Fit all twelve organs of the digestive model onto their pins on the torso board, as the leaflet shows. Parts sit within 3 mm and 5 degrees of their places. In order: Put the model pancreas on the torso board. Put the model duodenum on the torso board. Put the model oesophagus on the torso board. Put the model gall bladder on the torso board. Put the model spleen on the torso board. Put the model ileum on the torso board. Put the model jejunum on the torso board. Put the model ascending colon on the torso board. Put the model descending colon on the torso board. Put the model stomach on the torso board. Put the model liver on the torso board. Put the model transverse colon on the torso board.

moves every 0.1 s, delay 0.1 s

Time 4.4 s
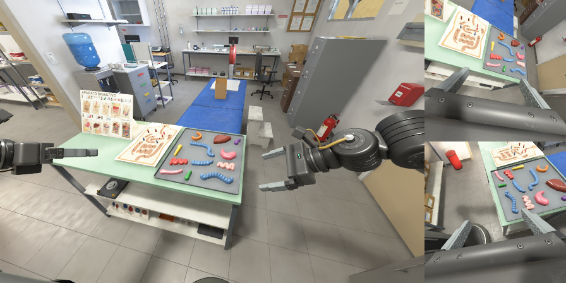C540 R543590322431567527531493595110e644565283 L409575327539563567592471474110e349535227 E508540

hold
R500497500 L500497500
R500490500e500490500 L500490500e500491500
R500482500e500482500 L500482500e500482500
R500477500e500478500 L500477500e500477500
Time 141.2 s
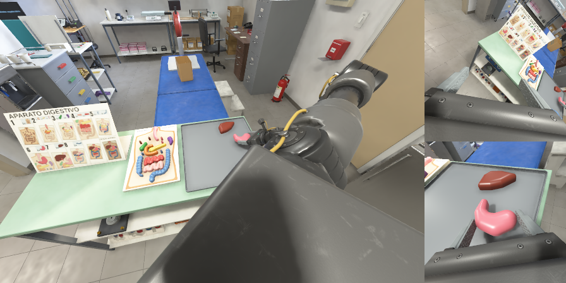C549 R548651392445562556571500570087e609550351 L371571202464563569571471564110e423532098 E450549

R450480499500487501500
R443492500500485501500
R441497500500485500500
R441499498500486500500
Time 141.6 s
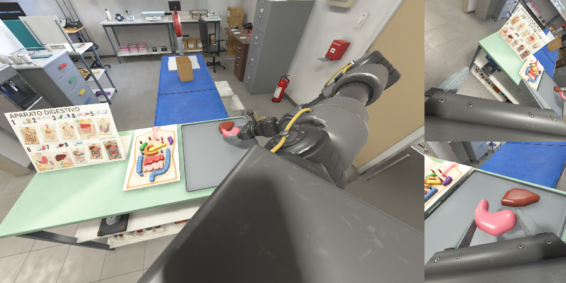C549 R529641391436561546558500582087e609547351 L371571203464563569571471564110e424532099 E450549

R441499497500486500500
R443499497500485500500
R443499497500485500500
R442499498500485500500
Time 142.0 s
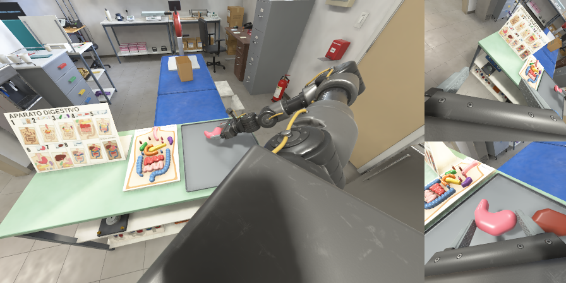C549 R505641390428562531539500592087e601556359 L371571202464563569571471564110e424532099 E450549

R443499498500486500500
R443499498500486500500
R444499497500486500500e457518520
R442499497500485501500
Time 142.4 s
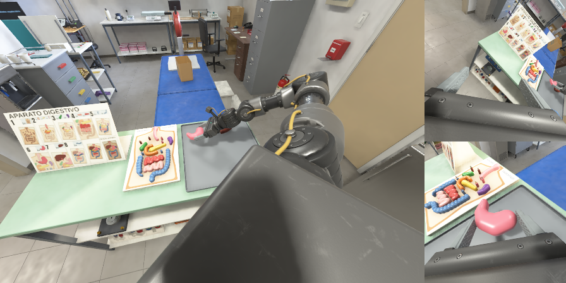C549 R480641389423562515519500598087e587566367 L371571202464563569571471564110e424532099 E450549

R442499498500485501500
R443500498500486500500
R444499498500486500500
R444499497500486500500
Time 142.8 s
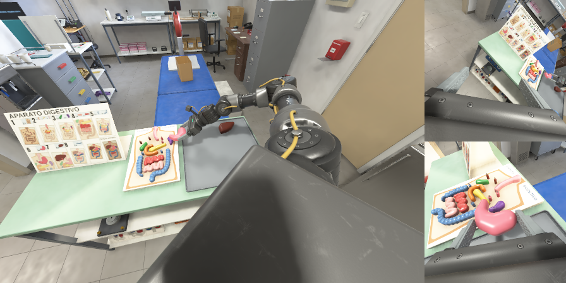C549 R456641388421561498497500600087e567572374 L371571202464563569571471564110e424532099 E450549

R446499497500486500500
R455501498501489500500
R467504498501492500500
R483508499500495500500
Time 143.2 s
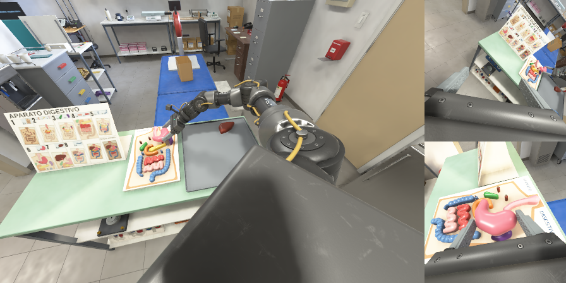C549 R434641387423561482477500597087e543575377 L371572202464563569571471564110e424532099 E450549

R494510500
R500508500
hold
hold
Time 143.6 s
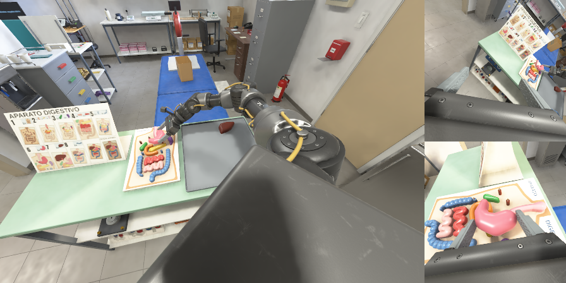C549 R429645387424561479473500596087e536578376 L371571202464563569571471564110e424532099 E450549

R500499500
hold
hold
R501501500
R500503500
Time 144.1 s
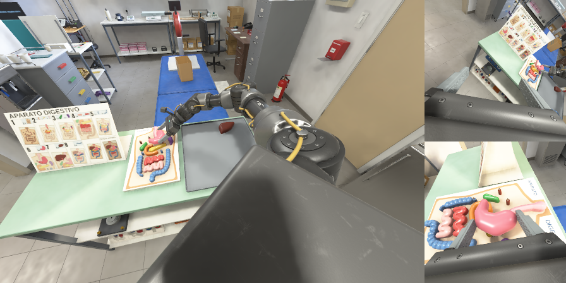C549 R429645387424561479473500596087e536578376 L371572202464563569571471564110e424532099 E450549

R500505500
R500506500
R500506500501499501500
R500505500
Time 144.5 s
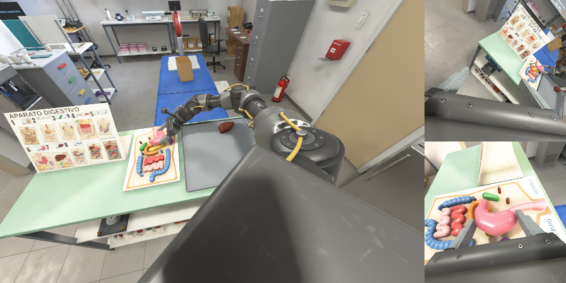C549 R429647387424561479473500596087e536579376 L371572202464563569571471564110e424532099 E450549

R500505500500500500500
R501505499
R500506499
R500506500
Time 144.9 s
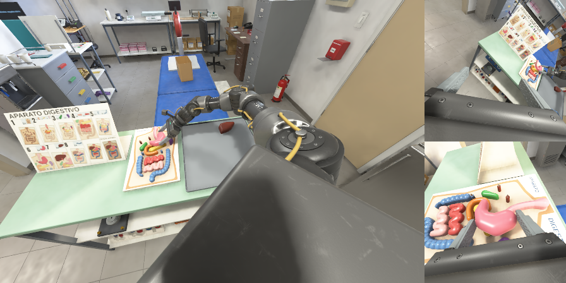C549 R429649387424561479473499596087e535580375 L371571202464563569571471564110e424532099 E450549

R500505500
R500503500
hold
hold
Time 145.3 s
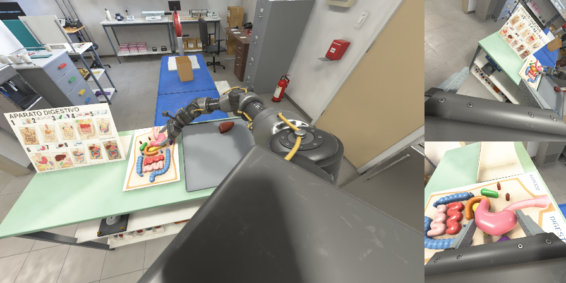C549 R429651387424561479473500596087e534581375 L371571202464563569571471564110e424532099 E450549

hold
R500500500
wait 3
R500500500500500500510
R500500500500500500505
hold
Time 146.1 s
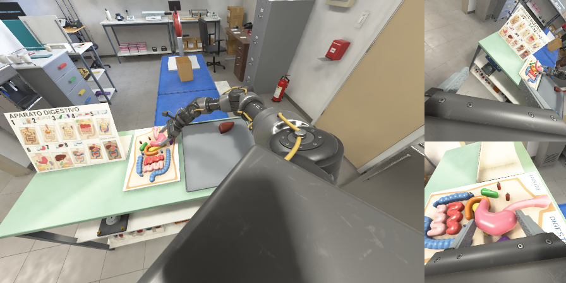C549 R429651387424561479473500596089e534581375 L371571202464563569571471564110e424532099 E450549

hold
hold
R500500500
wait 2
R500489500
R503479501
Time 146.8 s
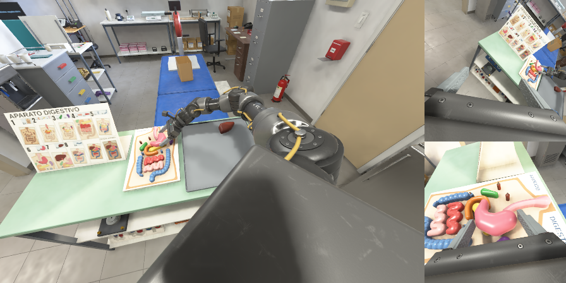C549 R429651387424561479473500596092e534581375 L371572202464563569571471564110e424532099 E450549

R517474506500499500500
R533477511500498499500
R546486516500498498500
R551495518500498498497
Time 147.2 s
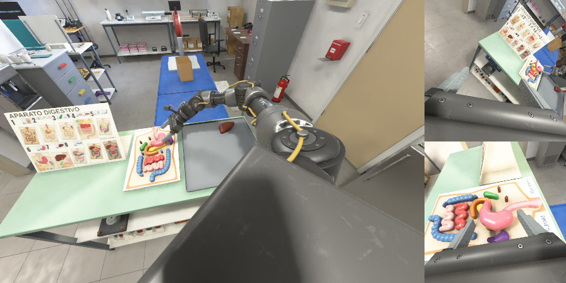C549 R436642390424562478472500596092e542575377 L371572202464563569571471564110e424532099 E450549

R554501520500498498500
R554501520501498498500
R553500519501498498500
R553500518500497499500
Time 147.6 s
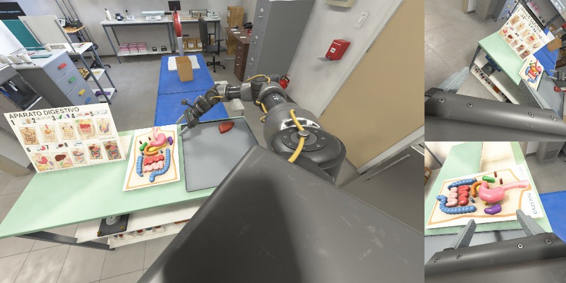C549 R458641397427564477469500595089e557570376 L371571202464563569571471564110e424532099 E450549

R554501519500497498500
R553501519
R553500520500498498500
R554500520501498498500
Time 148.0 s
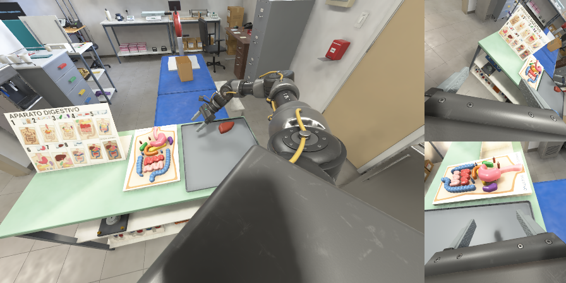C549 R481641405429565475466500594089e567566375 L371571202464563569571471564110e424532099 E450549

R553500519501497498500
R554501519
R552502519500498498500
R551505519500498497500
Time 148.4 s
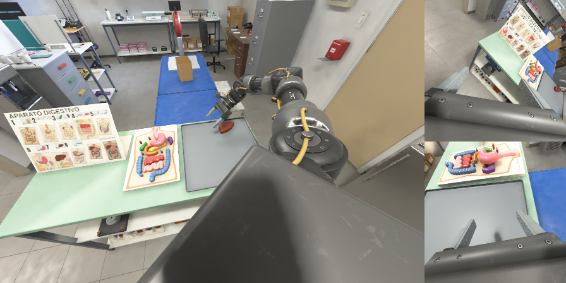C549 R503641414431567473463499593089e571564374 L371571202464563569571471564110e424532099 E450549

R540509515501498498500
R529515511
R516519505500499499500
R507517502e495510500
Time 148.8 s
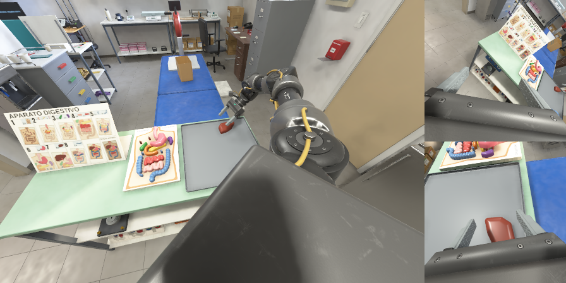C549 R521644420433569472461500592089e568565375 L371571202464563569571471564110e424532099 E450549

R502511501e500505499
hold
hold
hold
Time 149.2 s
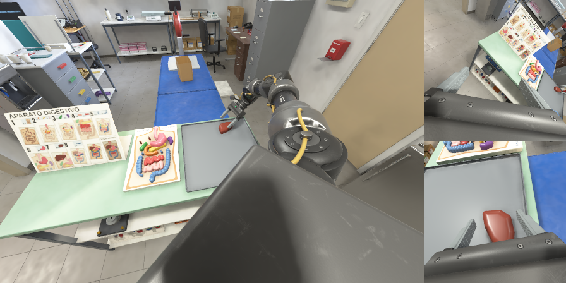C549 R523649421434569472461500592089e566568375 L371572202464563569571471564110e424532099 E450549

R499508500
R499516500500499500500
R500521500
R500520500
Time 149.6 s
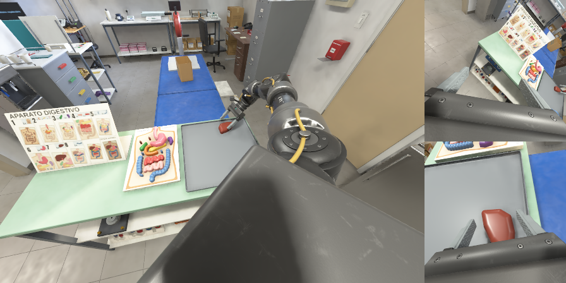C549 R523652421434569471460500592089e564571375 L371572202464563569571471564110e424532099 E450549

R500516500
R500510499
R501505500
R500501500
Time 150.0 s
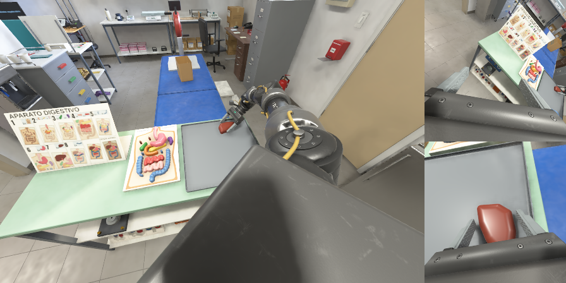C549 R523659420434569471460500592089e561577374 L371572202464563569571471564110e424532099 E450549

hold
R500500500500500500460
R500500500500500500460
R500500500500500500460
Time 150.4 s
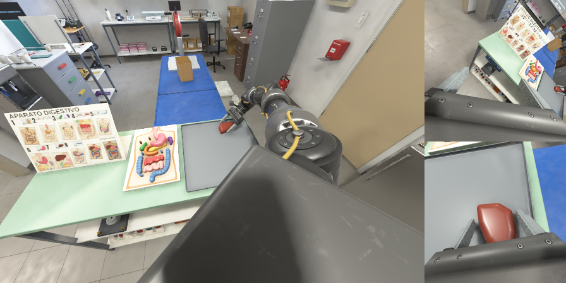C549 R523660421434569471460500592084e561578374 L371572202464563569571471564110e424532099 E450549

R500500500500500500490
R500500500500500500490
R500500500500500500490
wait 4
R499488500
R498476500
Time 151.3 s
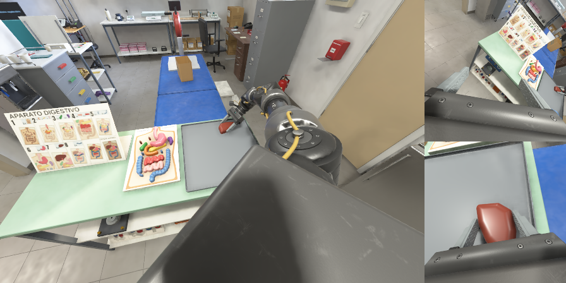C549 R523660421434569471460500592074e561578374 L371572202464563569571471564110e424532099 E450549

R492463498
R482458494
R467465489
R456479486
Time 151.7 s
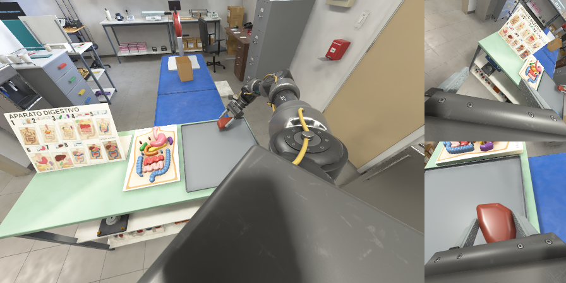C549 R519647420434569472460500592074e567565375 L371572202464563569571471564110e423532099 E450549

R449490486
R448496486
R447499486
R447499485
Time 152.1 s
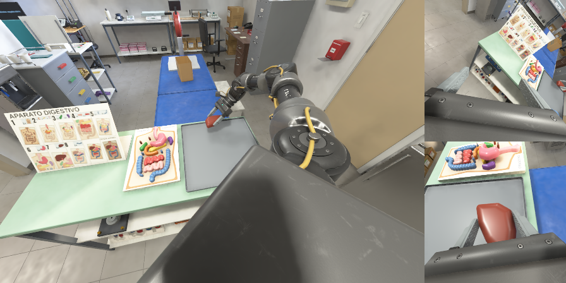C549 R499641414434570471460500592074e566561376 L371572202464563569571471564110e424532099 E450549

R447498485
R448499484
R448499485
R448499485500499500500
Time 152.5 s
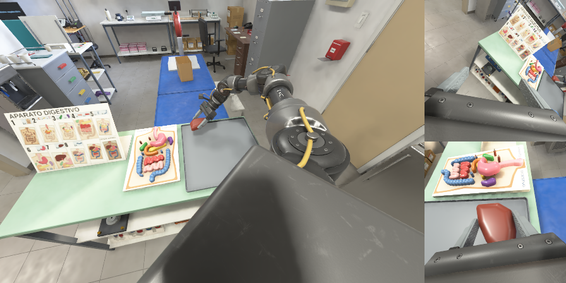C549 R477641408434569471460500592074e557563377 L371572202464563569571471564110e424532099 E450549

R448499486
R447499485
R448499485
R449499485
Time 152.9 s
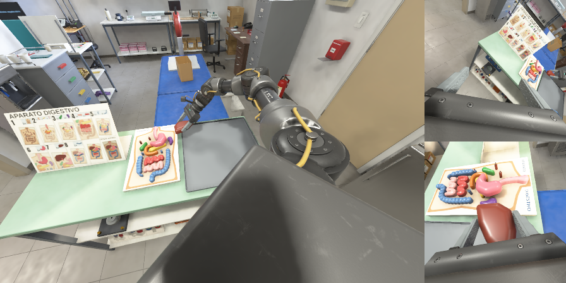C549 R455641401435569470459501591074e543566378 L371572202464563569571471564110e424532099 E450549

R449499485
R448499485
R448500485
R447500485
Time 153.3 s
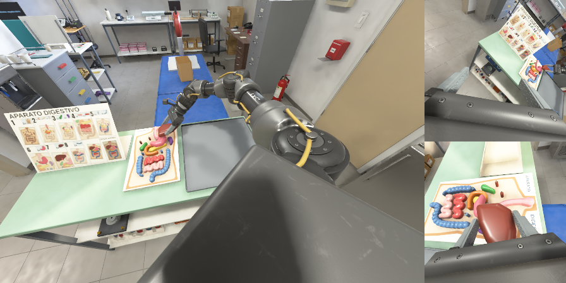C549 R433641395435569470459501591074e526568377 L371572202464563569571471564110e424532099 E450549

R448499485
R449499486
R459502488
R469504491
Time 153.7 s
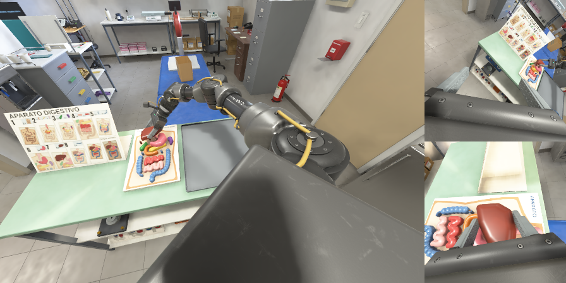C549 R412641389435569470459501591074e505570370 L371572202464563569571471564110e424532099 E450549

R484509496
R494511499
hold
R501502500
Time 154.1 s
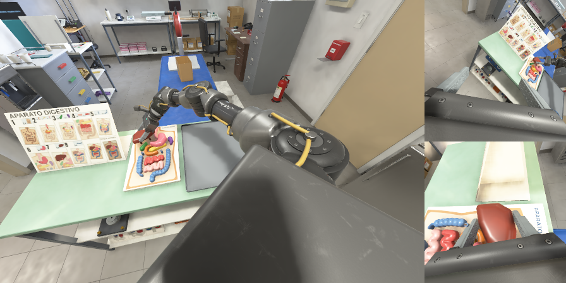C549 R403645387435570470459500591074e495573364 L371572202464563569571471564110e424532099 E450549

hold
hold
R501499500500499500500
R501501500
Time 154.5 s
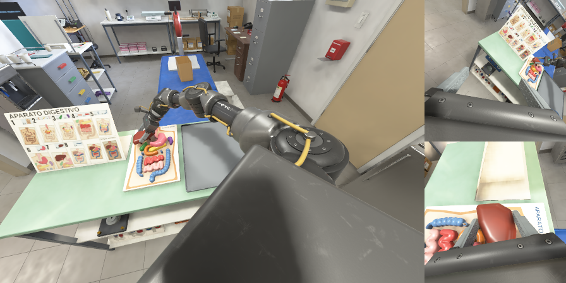C549 R403645387434569470459500591074e495573364 L371572202464563569571471564110e424532099 E450549

R501504500500499501500
R501506499499499501500
R501506500
R500505500
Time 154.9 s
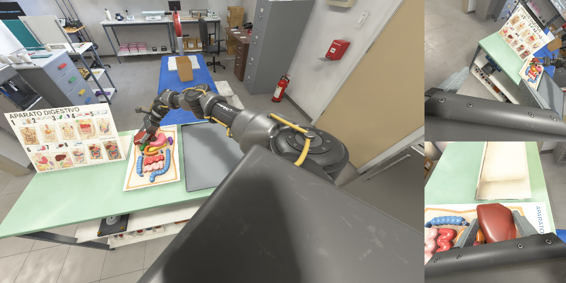C549 R403647386434569469458501591074e494575363 L371572202464563569571471564110e424532099 E450549

R500505500
R500505500
R500505500
R500505499
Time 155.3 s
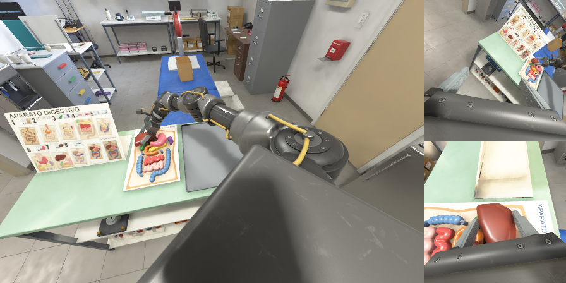C549 R403649387434569469458501591074e492577362 L371572202464563569571471564110e424532099 E450549

R500506499
R500505499
hold
hold
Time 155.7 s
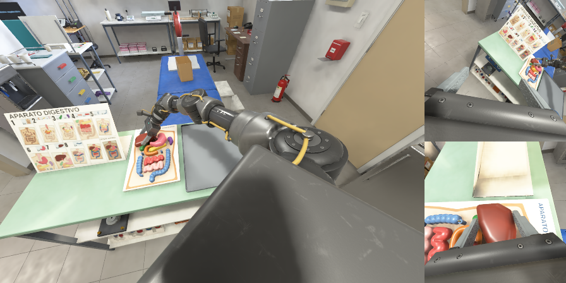C549 R403651387434568469458500591074e491578361 L371572202464563569571471564110e423532099 E450549

hold
R500500501500500500500
hold
hold
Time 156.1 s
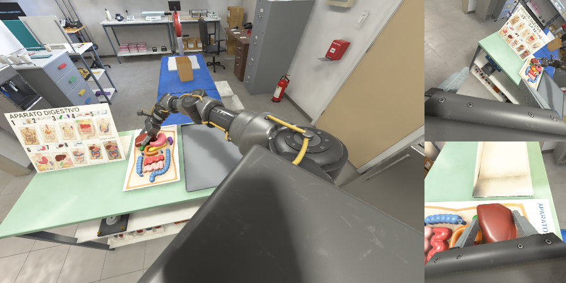C549 R403651387434568469458500591074e491578361 L371572202464563569571471564110e423532099 E450549

hold
R500500500
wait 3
R500500500500500500510
R500500500500500500505
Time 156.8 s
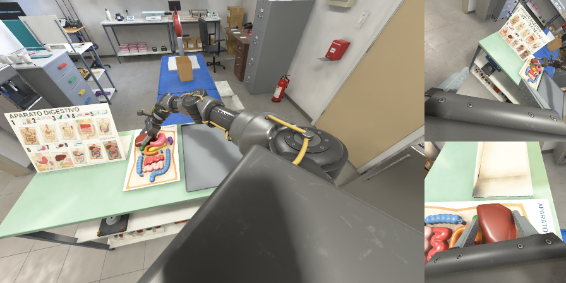C549 R403651387434568469458500591074e492578361 L371572202464563569571471564110e424532099 E450549

hold
hold
hold
hold
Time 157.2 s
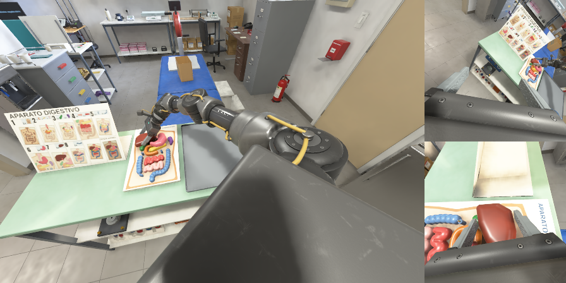C549 R403651387434568469458500591079e492578361 L371572202464563569571471564110e424532099 E450549

R500491500500500499500
R502482499
R515475496500502498500
R530475493501504496500e554482531
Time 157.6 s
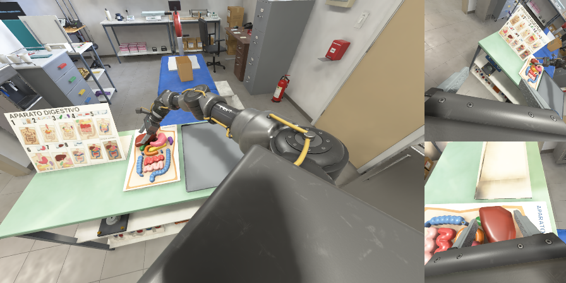C549 R404647386435569469458501591079e494575363 L371572202464563569571471564110e424532099 E450549

R545482491503505495500
R551493489503505494461
R555500487502506493500
R553501486502506493500
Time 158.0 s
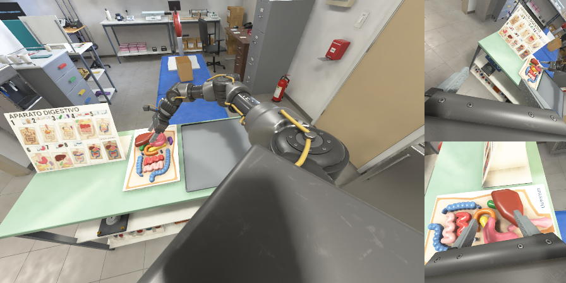C549 R422640382438575477465500594079e518569375 L371571202464563569571471564110e423532099 E450549

R554502486502506493500
R555502487501507492500
R556502487501507492500
R555502487501506493500
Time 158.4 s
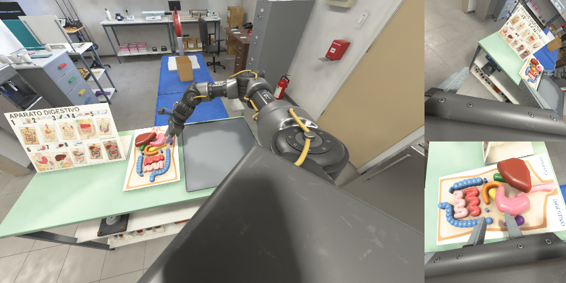C549 R445641377444582486475500597040e540567378 L371572202464563569571471564110e424532099 E450549

R554502487501506493500
R554502487501507492500
R554501486501507492500
R555502486501506492500
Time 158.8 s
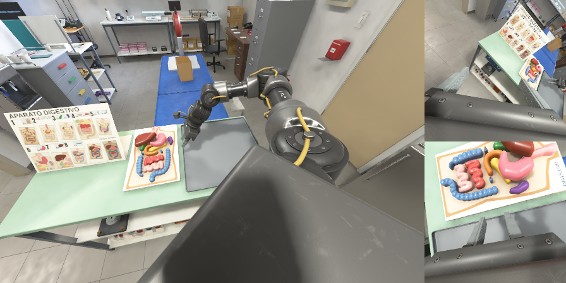C549 R468642372452587493485500599040e558564377 L371572202464563569571471564110e424532099 E450549

R555502487500506492500
R555501487500507492500
R554501487500507492500
R555501487500506492500
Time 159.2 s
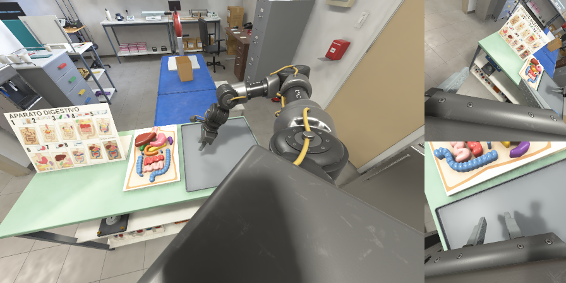C549 R490642366461592498494500600040e574561373 L371571202464563569571471564110e424532099 E450549

R555501487500506492500
R555501486500507492500
R554502486499507492500
R554501486499507493500
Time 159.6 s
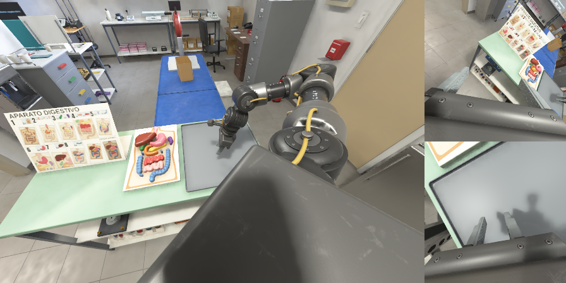C549 R513642360471596502504499600040e590558366 L371571202464563569571471564110e424532099 E450549

R555501486499506492500
R555501486499506492500
R554502486499507492500e533492471 Le500500500
R553504486499507493500
